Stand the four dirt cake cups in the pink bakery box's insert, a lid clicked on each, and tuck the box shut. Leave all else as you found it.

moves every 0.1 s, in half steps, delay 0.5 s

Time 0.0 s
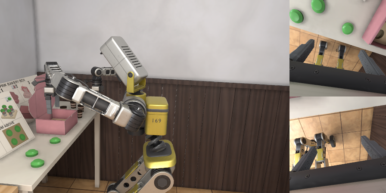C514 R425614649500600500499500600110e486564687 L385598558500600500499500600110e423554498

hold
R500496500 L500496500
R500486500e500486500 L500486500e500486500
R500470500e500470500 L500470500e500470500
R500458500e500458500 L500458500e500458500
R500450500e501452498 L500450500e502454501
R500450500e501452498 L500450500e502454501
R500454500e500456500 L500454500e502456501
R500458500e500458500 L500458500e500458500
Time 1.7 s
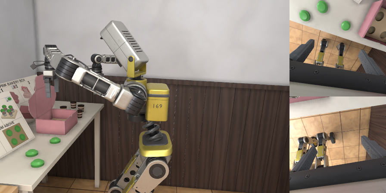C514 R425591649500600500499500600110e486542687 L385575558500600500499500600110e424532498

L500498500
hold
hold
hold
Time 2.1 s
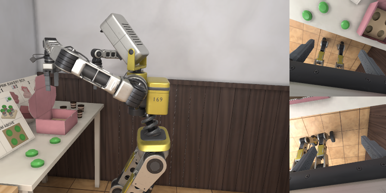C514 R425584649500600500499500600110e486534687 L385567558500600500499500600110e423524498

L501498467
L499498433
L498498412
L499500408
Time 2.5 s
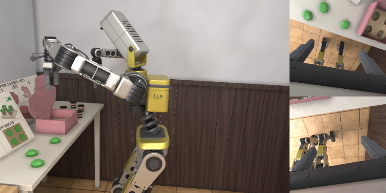C514 R425584649500600500499500600110e486533687 L385567558500600500499500600110e423523497

L499500408
L501500406e528504430
L501500406
L500500410
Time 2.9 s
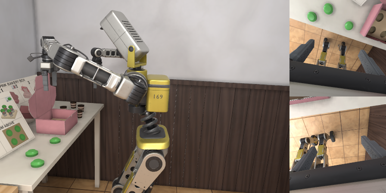C514 R425583649500600500499500600110e486533687 L385567546500600500499500600110e425524487

L499500425
L499500443
L499500469
hold
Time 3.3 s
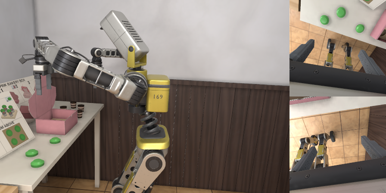C514 R425584649500600500499500600110e486533687 L385567526500600500499500600110e431526471

hold
hold
hold
L500498500
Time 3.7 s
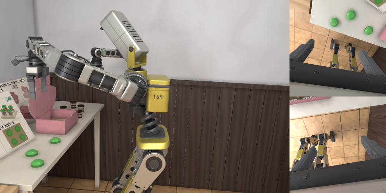C514 R425583649500600500499500600110e486533687 L385567513500600500499500600110e435528463

hold
R502500501
R503500505500502500500
R504500508499504502500e509508502
R505500509497506500500e510510503
R505500509497506500500e510512503
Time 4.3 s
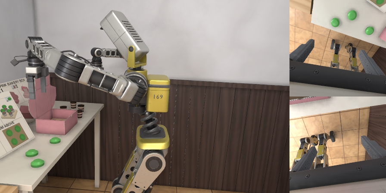C514 R425583649500600500499500600110e486533687 L385567513500600500499500600110e435528463

R507502511497506500500e512516504
R507502511497504500500e512518504
R508502509497504500500e513520506
R507504508497506500500e511522506
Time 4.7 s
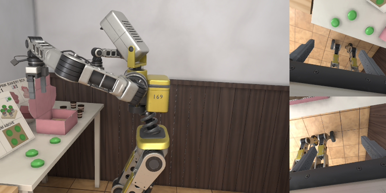C514 R426583650499600499501501600110e488535688 L385567513500600500499500600110e435528463

R508506506497506500500e508528506
R506506505496504499500e508528506
R504506501496502499500e499528504
R503506500496502499500e496530505
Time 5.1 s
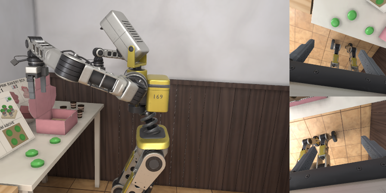C514 R427584652499600497505503600110e491539689 L385567513500600500499500600110e435528463

R501506498e496528505
R499504494497500500500e492526504
R498504493497498500500e489526504
R496502492498496499500e482524503
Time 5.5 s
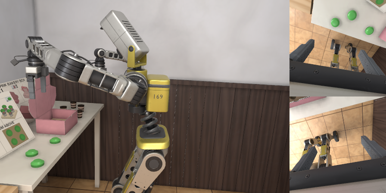C514 R429585653499600494509506599110e492545690 L385567513500600500499500600110e435528463

R496500492501496498500e479518504
R495500491501496498500e478514503
R493498492503494500500e480512499
R493498492503494500500
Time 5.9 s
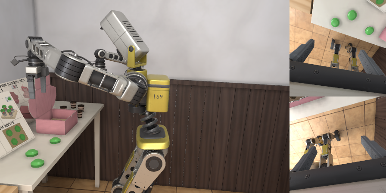C514 R429586652499600491509509599110e490551691 L385567513500600500499500600110e435528463

R493496492504496501500
R494494495504496501500
R494494495506496499500e483500499
R495494496506496499500e482500496
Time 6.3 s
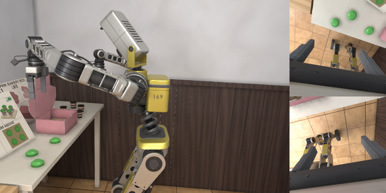C514 R428586651500600492506508599110e486554691 L385567513500600500499500600110e435528463

R495494496504496501500e485502496
R496496499504496501500e491492498 Le502502501
R497496500e494490498
R497494500503498500500e494492498
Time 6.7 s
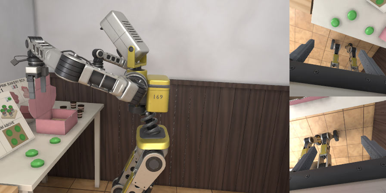C514 R426585649500600495503505600110e481555690 L385567513500600500499500600110e435528463

R498496499503500500500e494496498
R500500500503500500500e497498498
Re501500498
hold
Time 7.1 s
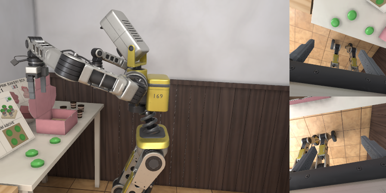C514 R425584649500600498500502600110e479554690 L385567513500600500499500600110e435527463

hold
hold
B500500499
B500500494
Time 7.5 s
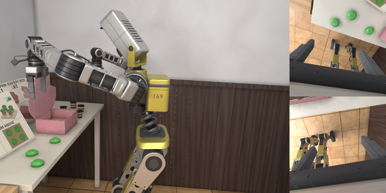C514 R425584649500600500500500600110e478554690 L385567513500600500499500600110e435528463

B500500486
B500500478
B500500471
R502500501 B500500464
L500500503 B500500457
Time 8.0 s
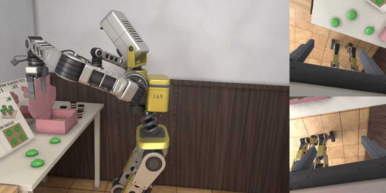C514 R425584649500600500500500600110e479554690 L385567513500600500500500600110e434528463

B500500450
B500500444
B500500439
B500500434
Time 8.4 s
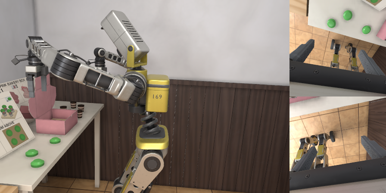C514 R432584654500600500507500600110e491554692 L382567522500600500507500600110e426528469

B500500429
R502500501 B500500425
B500500423
B500500420
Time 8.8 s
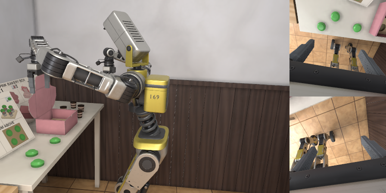C514 R448584664500600500523500597110e513554692 L377567541500600500522500597110e412527483

L500500500 B500500418
B500500417
B500500417
L500500500 B500500417
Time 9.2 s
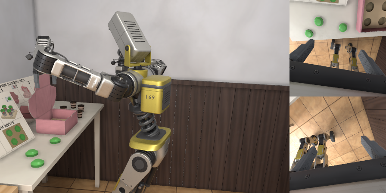C514 R472584673500600500543500590110e542554686 L376567569500600500543500590110e397528505

B500500418
B500500420
B500500422
B500500425
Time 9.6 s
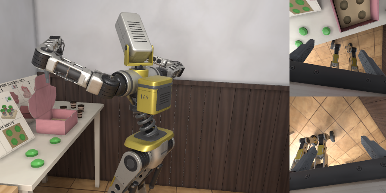C514 R501584677500600500564500577110e572554672 L382567600500600500564500577110e387528533

B500500429
B500500434
B500500439
B500500445
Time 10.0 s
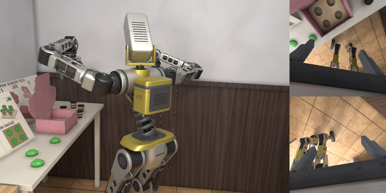C514 R529584674500600500581500559110e597554652 L395567628500600500581500559110e383528562

B500500450
R497500500 L498500499 B500500457
B500500464
B500500471
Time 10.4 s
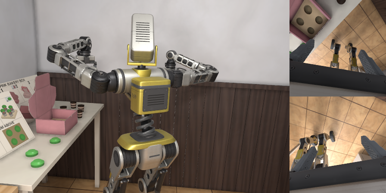C514 R552584666500600500592500540110e613554630 L412567649500600500591500540110e386528586

B500500478
B500500486
R499500502 L498500499 B500500494
B506500499
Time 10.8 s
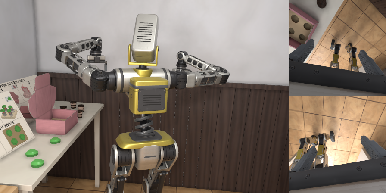C514 R567584657500600500596500527110e621554615 L425567661500600500596500527110e390528601

B520500500
B535500500
B548500500
B555500499
